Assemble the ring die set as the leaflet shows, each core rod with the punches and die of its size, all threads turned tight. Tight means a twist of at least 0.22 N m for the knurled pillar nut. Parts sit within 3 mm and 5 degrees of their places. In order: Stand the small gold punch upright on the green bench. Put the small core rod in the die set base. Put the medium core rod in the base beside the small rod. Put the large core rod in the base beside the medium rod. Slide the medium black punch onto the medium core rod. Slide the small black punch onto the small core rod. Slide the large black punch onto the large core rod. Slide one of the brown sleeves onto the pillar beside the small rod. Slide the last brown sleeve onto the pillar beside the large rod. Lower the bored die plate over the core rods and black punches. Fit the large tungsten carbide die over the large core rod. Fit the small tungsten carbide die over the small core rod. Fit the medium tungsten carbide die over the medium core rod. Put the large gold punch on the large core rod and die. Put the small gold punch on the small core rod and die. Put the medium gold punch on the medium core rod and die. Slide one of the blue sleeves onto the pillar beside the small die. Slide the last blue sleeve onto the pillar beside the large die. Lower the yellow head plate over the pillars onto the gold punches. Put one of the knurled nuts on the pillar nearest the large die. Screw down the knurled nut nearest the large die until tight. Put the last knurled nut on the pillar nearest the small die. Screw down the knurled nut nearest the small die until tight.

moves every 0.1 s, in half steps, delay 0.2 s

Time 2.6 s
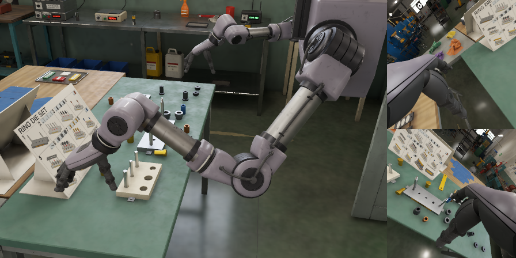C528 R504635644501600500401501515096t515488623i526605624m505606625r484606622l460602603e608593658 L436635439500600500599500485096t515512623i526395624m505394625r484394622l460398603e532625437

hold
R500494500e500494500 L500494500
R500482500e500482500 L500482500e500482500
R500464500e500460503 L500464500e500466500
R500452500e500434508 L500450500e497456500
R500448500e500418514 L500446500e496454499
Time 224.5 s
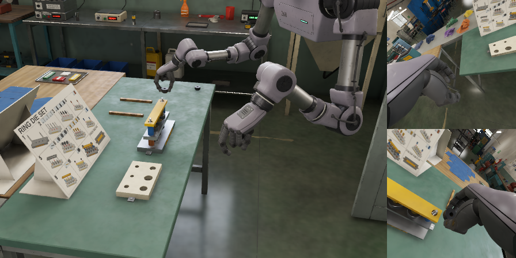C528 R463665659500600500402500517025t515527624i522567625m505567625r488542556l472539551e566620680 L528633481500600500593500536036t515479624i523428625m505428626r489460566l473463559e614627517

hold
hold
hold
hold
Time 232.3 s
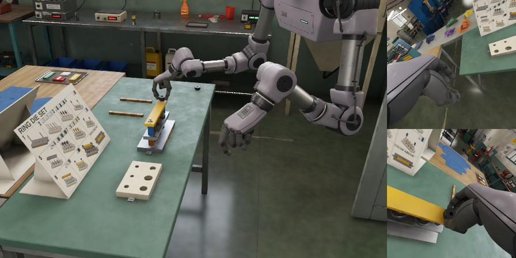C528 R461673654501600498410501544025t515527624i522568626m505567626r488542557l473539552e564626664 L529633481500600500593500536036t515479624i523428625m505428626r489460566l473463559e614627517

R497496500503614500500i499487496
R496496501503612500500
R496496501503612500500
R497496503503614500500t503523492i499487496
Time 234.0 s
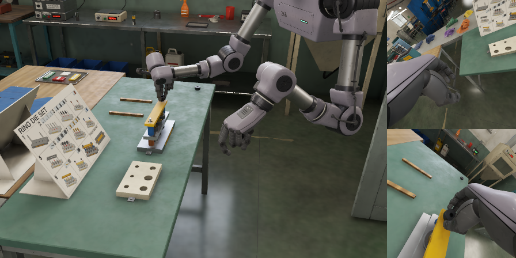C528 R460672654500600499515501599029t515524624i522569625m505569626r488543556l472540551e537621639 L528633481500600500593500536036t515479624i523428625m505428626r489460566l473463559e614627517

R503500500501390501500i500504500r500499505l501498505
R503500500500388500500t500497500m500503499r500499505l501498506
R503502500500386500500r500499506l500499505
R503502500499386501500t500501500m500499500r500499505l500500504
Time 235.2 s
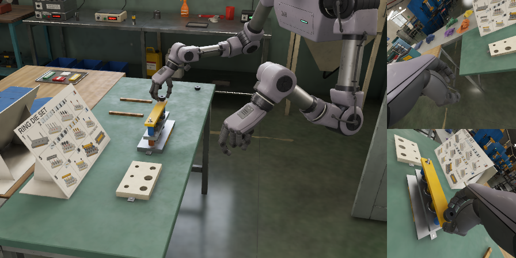C528 R461672654500600502423501436039t515520624i523574625m505574625r489540566l473538559e557614688 L528633481500600500593500536036t515479624i523428625m505428626r489460566l473463559e614627517

R499500501497388497500
R499498499499386496500
R499498499500388494500
R500498497500388494500
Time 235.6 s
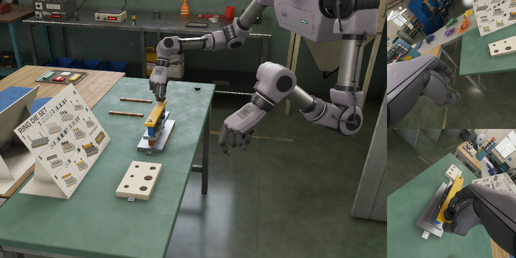C528 R461672655498600501492501400039t515520624i523574625m505574625r489540566l473538559e539609685 L528633481500600500593500536036t515479624i523428625m505428626r489460566l473463559e614627517

R501498496500394494500
R501496496501432496500
R503498497501472496500
R504500501
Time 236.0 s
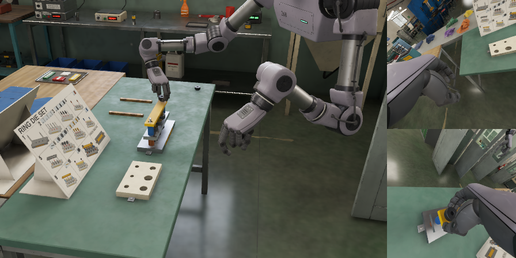C528 R460672655499600499565500424039t515520624i523574625m505574625r489540566l473538559e520606665 L528633481500600500593500536036t515479624i523428625m505428626r489460566l473463559e614627517

hold
Rt500501500i500498500m500499500
R500500500500506500500t500505500i499495500m500495500
R501502501500518500500t500508500i499492500m500492500
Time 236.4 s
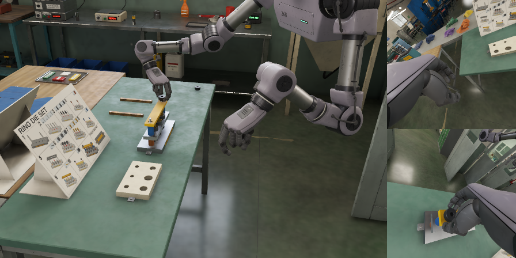C528 R461672655500600500574500432039t515520624i523574625m505574625r489540566l473538559e517605661 L528633481500600500593500536036t515479624i523428625m505428626r489460566l473463559e614627517

R501502501501554501500t500510500i500495500m500490500
R500502500501590501500t500503500i500499500m500501500
R503500503499610501500t501510497i499493498m500495498r500500499l500500499
R501500501497614503500t503522492i499486496m500488495r500500497l500500497
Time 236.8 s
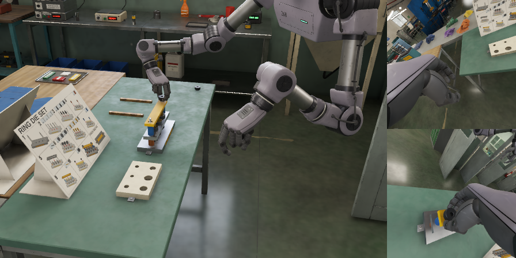C528 R460672654500600501561501421028t515525624i522569626m505568626r489540566l473538559e520607665 L528633481500600500593500536036t515479624i523428625m505428626r489460566l473463559e614627517

R501498499497614503500t504531487i498481493m500481492
R499498499497612503500i498481494r500500497
R499498499497614503500t504530488m500481492r500500497l500500498
R499496499499612504500l500500498
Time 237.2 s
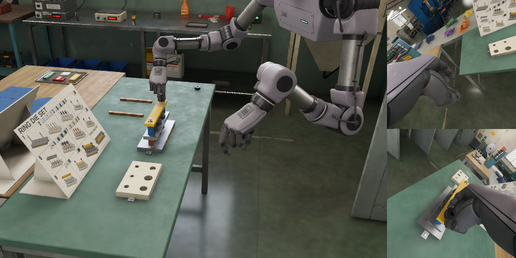C528 R461672654501600502488502401025t515528623i522568625m505569625r489540563l473538557e540610685 L529633481500600500593500536036t515479624i523428625m505428626r489460566l473463559e615627516

R499496499499614504500r500500497l500500498
R497496500499612504500m500482493l500501498
R497496500500612503500t503529488r500501497l500501498
R497496500500612503500t503528489m500483493l500501498
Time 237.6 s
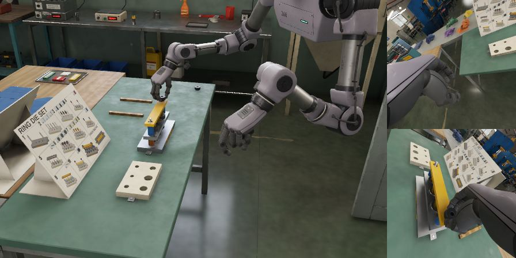C528 R461673654501600500420501440024t515528624i522567625m505569625r489540560l473538555e557614688 L529633481500600500593500536036t515479624i523428625m505428626r489460566l473463559e615627517

R497496500503614503500
R496494501504612501500t503527490i499483495r500501499l500501498
R497496503503614500500t503526490i499484495m500484493
R497496503501614501500r500501499
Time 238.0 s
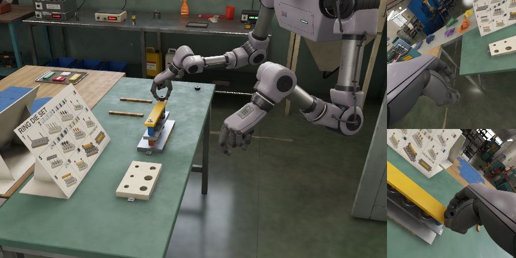C528 R461673653501600498400501505024t515528624i522567625m505569625r488541557l473539552e565624670 L529633481500600500593500536036t515479624i523428625m505428626r489460566l473463559e614627517

R497496503503612500500t502525491m500484494r500501499
R497496503503612500500
R499496504503612500500
R499496504501614501500
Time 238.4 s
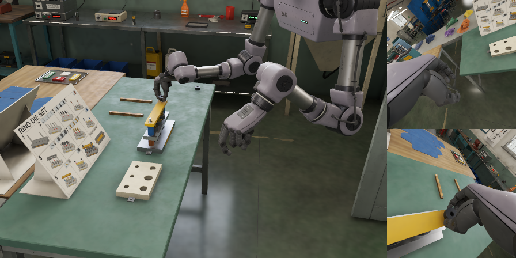C528 R460673653500600499443501582025t515528624i522567625m505568625r488543556l472540551e555627649 L528633481500600500593500536036t515479624i523428625m505428626r489460566l473463559e614627517

R500496503500612500500t502525491i499486496m500486494
R500496503501602499500
R501496501501568499500i499487496
R501496501501526499500t503524492
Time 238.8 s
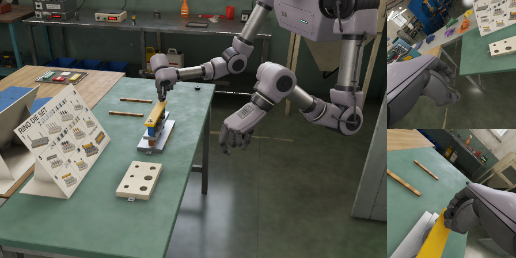C528 R460673654499600499520501598025t515527624i522566625m505568625r488543556l472540551e537621639 L528633481500600500593500536036t515479624i523428625m505428626r489460566l473463559e614627517

hold
R501496501
Rt502518495i499490497m500490496
R501496501500492500500t501506499i500497499m500497499
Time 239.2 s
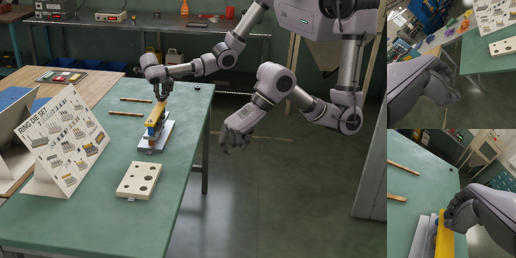C528 R460673654500600500549500587025t515527624i522567625m505568625r488543556l472540551e529617637 L528633481500600500593500536036t515479624i523428625m505428626r489460566l473463559e614627517

R501496501500480500500t500500499i500501500m500501500
R501498499500446500500t500500499
R501498499500412500500t499500500i500501500m500501500
R504502499499392499500t499500500i500501500m500501500
